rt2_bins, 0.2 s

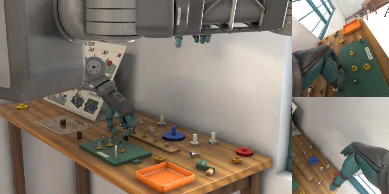R 514 -130 1134, 0 0 -100, 100 0 0, 96, tips 15 -12 123, 21 106 124, 4 106 125, -13 107 122. L 462 72 835, 0 0 -100, -5 100 0, 7, tips 18 -31 107, 18 -61 108, 7 -44 65, -10 -42 57. Base. Camera -546 -700 1278, 80 54 -24, 56 -83 -1

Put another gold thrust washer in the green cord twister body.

0 128 128 128 128 128 128 0 128 128 128 128 128 128 128 128 128 128 128 128 128 128 122 128 128 128 255 128 128 128 128 128 128 128 128 128 128 128 128 128 128 128
